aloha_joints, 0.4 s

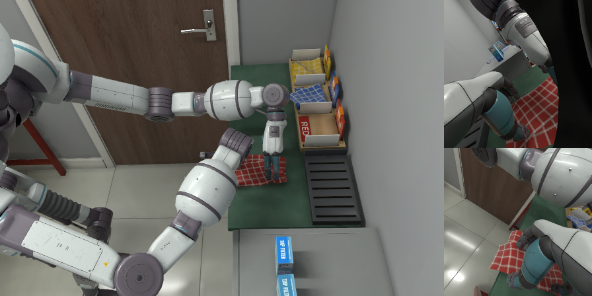R joints 91 19 -70 87 75 -76 -28, 709 102 35, 0 -21 -98, 1 98 -21, 70, tips 21 13 153, 30 103 155, 6 103 155. L joints 75 18 -21 65 76 -93 -72, 840 131 33, 0 -20 -98, 1 98 -20, 70, tips 21 -13 154, 30 -103 155, 6 -103 155. Torso joints 427. Base. Camera 781 -649 1125, -8 62 -78, 100 3 -8
[1.312, 0.321, -0.371, 1.126, 1.335, -1.622, -1.255, 0.59, 0.021, -0.013, 0.154, 0.030, -0.103, 0.155, 0.006, -0.103, 0.155, 1.591, 0.332, -1.221, 1.522, 1.316, -1.332, -0.496, 0.59, 0.021, 0.013, 0.153, 0.030, 0.103, 0.155, 0.006, 0.103, 0.155, 0.427, 0.000, 0.000, 0.000]

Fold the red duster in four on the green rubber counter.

[1.313, 0.319, -0.372, 1.120, 1.333, -1.619, -1.260, 0.59, 0.021, -0.013, 0.154, 0.030, -0.104, 0.155, 0.006, -0.102, 0.155, 1.587, 0.334, -1.221, 1.521, 1.313, -1.329, -0.500, 0.59, 0.021, 0.013, 0.153, 0.030, 0.102, 0.155, 0.006, 0.103, 0.155, 0.427, 0.000, 0.000, 0.000]
